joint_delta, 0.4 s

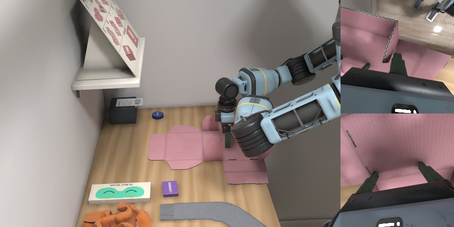R joints 55 20 -57 75 46 -89 22, 494 -155 795, 0 0 -100, -33 94 0, 109. L joints 71 15 -95 98 56 -72 105, 358 -28 820, 6 -18 -98, -30 93 -19, 0. Torso joints 503. Base. Camera 79 1449 1716, 34 -83 -44, -93 -35 -5

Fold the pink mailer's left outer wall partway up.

R496498496488500511490501 L509464423581394365647501 T499 B500500500
